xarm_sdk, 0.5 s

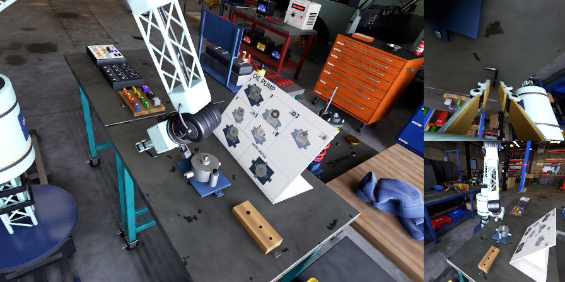R 483 -407 28, -14 69 -71, -98 -20 0, 27. Base. Camera 197 -1081 631, 53 60 -61, 81 -56 16
arm.set_servo_cartesian([482.5, -407.0, 28.3, 180.0, 45.0, -78.3])
arm.set_gripper_position(131)
base.move(0.0, 0.0, 0.0)

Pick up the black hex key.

arm.set_servo_cartesian([482.1, -405.6, 27.1, 179.9, 45.1, -78.3])
arm.set_gripper_position(69)
base.move(0.0, 0.2, 0.0)
